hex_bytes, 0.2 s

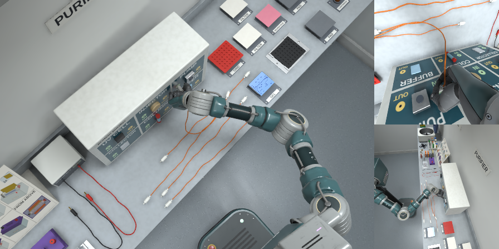R -13 1285 516, -17 43 89, -43 78 -46, 0, tips 22 42 103, 19 52 105, 6 45 61, -10 43 55, -22 42 50. Base. Camera 1483, 1 96 28, 100 -1 0

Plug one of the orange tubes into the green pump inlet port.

800800800800800800FFF7FB7F182A7E7812838800800800800800800800800800800800800
